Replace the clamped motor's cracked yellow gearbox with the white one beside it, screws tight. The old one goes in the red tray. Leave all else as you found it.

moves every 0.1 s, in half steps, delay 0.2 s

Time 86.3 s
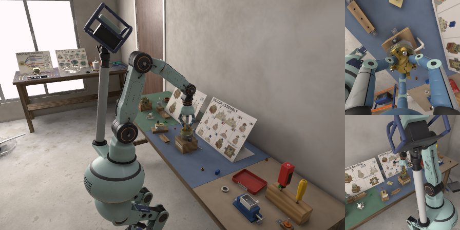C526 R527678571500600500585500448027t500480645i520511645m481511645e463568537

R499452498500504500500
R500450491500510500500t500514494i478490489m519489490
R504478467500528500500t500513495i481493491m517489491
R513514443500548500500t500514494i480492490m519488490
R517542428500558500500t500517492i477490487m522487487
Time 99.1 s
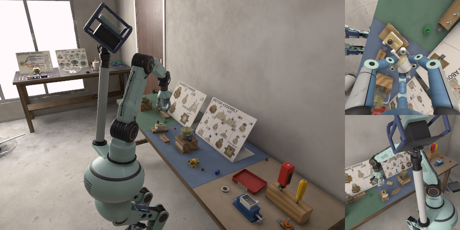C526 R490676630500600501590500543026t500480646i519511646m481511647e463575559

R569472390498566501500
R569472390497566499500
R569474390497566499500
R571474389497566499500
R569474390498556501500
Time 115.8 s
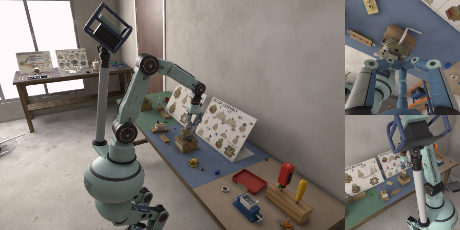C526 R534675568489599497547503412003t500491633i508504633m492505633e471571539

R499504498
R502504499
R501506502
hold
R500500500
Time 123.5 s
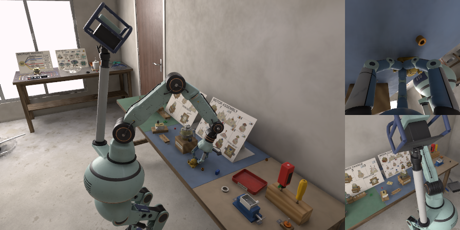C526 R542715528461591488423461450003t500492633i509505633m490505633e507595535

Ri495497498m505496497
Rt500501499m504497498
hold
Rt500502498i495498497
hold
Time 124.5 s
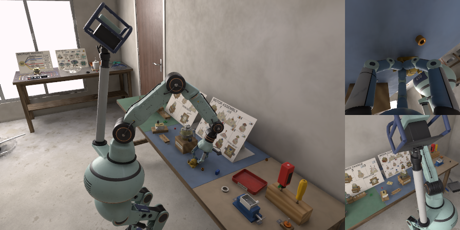C526 R542715527461591488423461450003t500492632i509505633m490505633e507595535

R500480500
R500480500
R500486500
hold
hold
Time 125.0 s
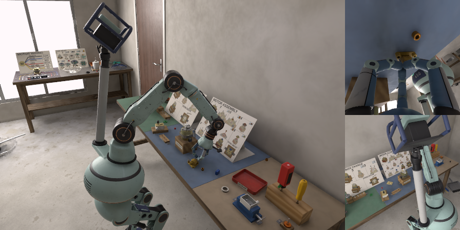C526 R542710528461591488423461450003t500492632i509505633m490505633e504592534

R501486502
R499468507500498500500
R492446521501486497500
R488430539499474494500
R484416559498462492500
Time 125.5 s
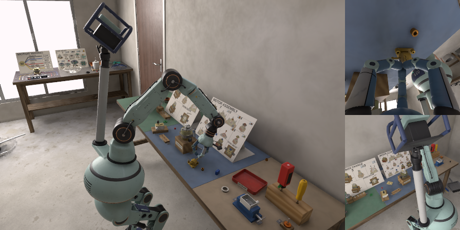C526 R542705529462592488423461449003t500492632i509505633m490505633e502590535

R479408576498452492500
R476408584497450495500
R473414588494450496500
R472422595492450497500
R470430600490450498500
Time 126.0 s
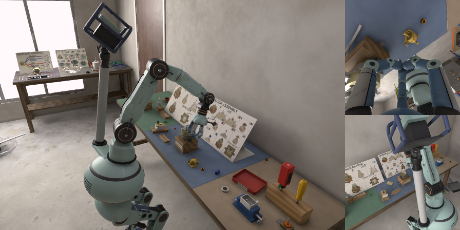C526 R537682547476593473447465423003t500492632i509505633m490505633e484578541

R471444602489452501500
R472460600490456502500
R477492582495470503500
R484518559496486502500
R492530530
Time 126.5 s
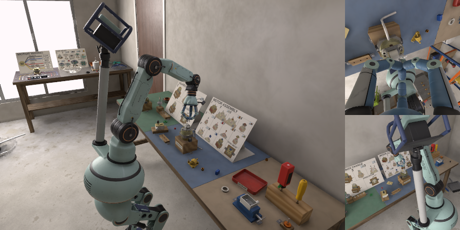C526 R530666573493590458484457411003t500492632i509505633m490505633e474575548

R496528511
R498522501
R500514500
hold
hold
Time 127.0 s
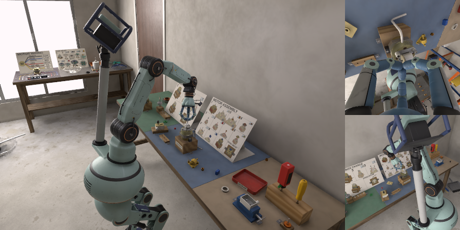C526 R528673579494590456488456411003t500492632i509505633m490505633e476578553

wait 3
R503502501502500499500
R505504502501500497500
R504504500500500496500
R498506496
R495506494501500497500
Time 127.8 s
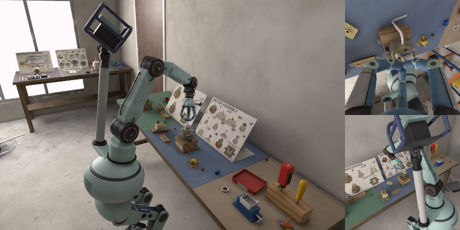C526 R529674579495590457487457411003t500492632i509505633m490505633e476578553

R496506495
R496506497
R496504497
R496504497t500502499m504497497
R497504499
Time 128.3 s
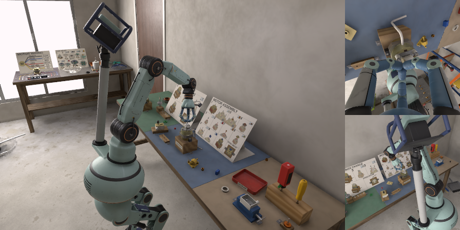C526 R528675578497590457486457411003t500492632i509505633m490505633e475577552

R501506502
R503506501
R503504501
hold
hold
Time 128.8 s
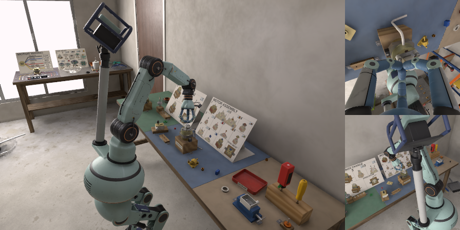C526 R528677578497590457486457411003t500492633i508505633m490504633e475577553

hold
Rt500501499i498499499m502499499
Rt500500501i499500500m501500500
Rt500498500i502501500m498501500
Rt500496500i504502500m496502500
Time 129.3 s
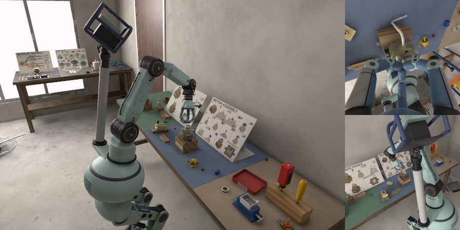C526 R528677578497590457486457411003t500492633i508505633m490504633e476577553

hold
Rt500497500i502501500m499501500
hold
Rm502500500
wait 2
R499486498
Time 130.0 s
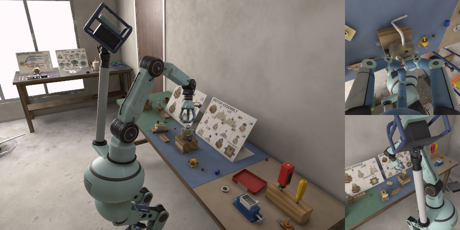C526 R528677578497590457486457411011t500487633i512507633m488506633e476577553

R499470489502502499500
R502464462508514494500
R502468428512530488500
R503482399518544482500
R503500381521554479500
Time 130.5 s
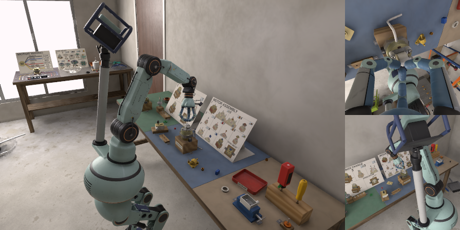C526 R528671572497592461478461410010t500487633i512507633m489506633e473575549

R504526378522558481500
R503550386523558483500
R503578403523560487500
R502596424523560489500
R502602444521554492500
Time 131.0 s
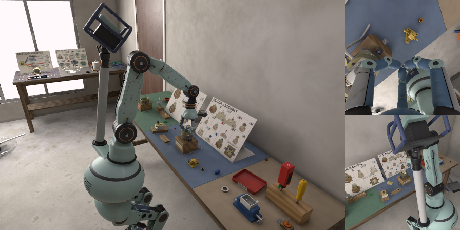C526 R529678543498598483431486429010t500487633i512507633m489506633e461567534

R502600457517548494500
R501588473512534497500
R500570487505516497500
R500552496504506498500
R499534498
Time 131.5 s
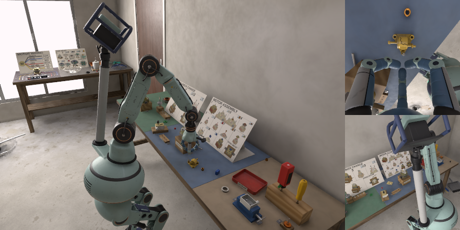C526 R529703531499600499407499462010t500487633i512507633m489506633e474572533

R500522500
R498514501
hold
hold
R500500500
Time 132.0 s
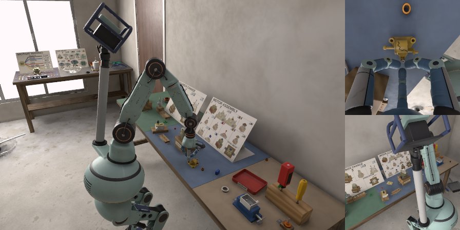C526 R529711531500600500407500464010t500487633i512507633m489506633e482575533

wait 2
R498508501
R497514499
R496518497
R496518497
R497516499
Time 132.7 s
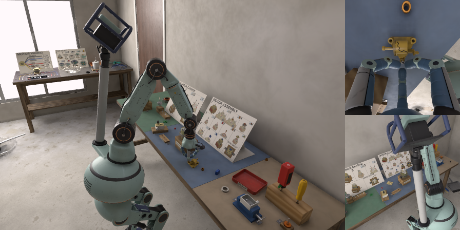C526 R529712531500600500407500463010t500487633i512507633m489506633e483576533

R498512501
hold
R500502500
hold
hold
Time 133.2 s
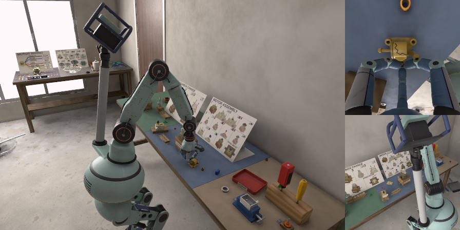C526 R528716531500600500407500463010t500487633i512507633m489506633e486577534

Rt500505500i495497500m505498500
hold
Rt500505500m505497500
Rt500501499i499499499m502499499
Rt500503497i496498496m504497496
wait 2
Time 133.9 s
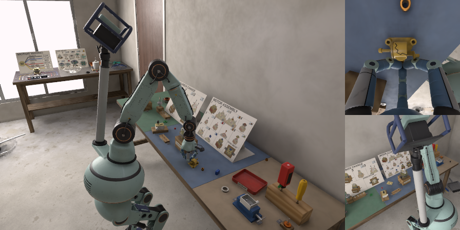C526 R528715531500600500407500463004t500490634i509505633m492505634e486577534

Ri497498498
hold
hold
R500494500
R500488500
R500484500
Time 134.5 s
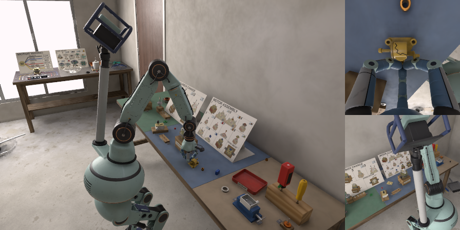C526 R528716531500600500407500463003t500490633i509505632m492505633e486577534

R500482500
R500480500
R500480500
R500488500
hold
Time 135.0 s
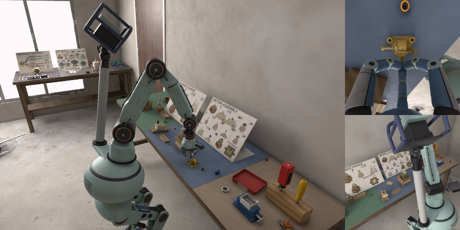C526 R528711531500600500407500463003t500491633i509505633m492505633e482575533

hold
R500484500
R500464504500496500500
R496440515500480500500
R493422528500460500500
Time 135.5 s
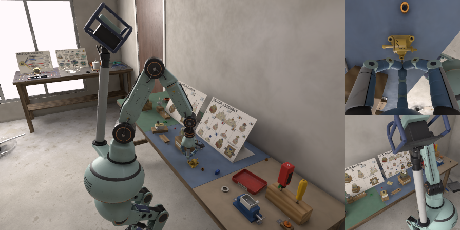C526 R528709531500600500407500463003t500491633i509505633m492505633e480574533

R492404544500444500500
R488398559500436500500
R484402574498434501500
R484410583498434501500
R482420588501434502500
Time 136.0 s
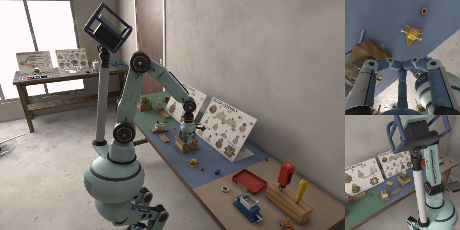C526 R526687540500600500428500431003t500491633i509505633m492505633e461567533

R481432591501438502500
R483462581501454502500
R487494566503472501500
R493514541503486501500
R498524514
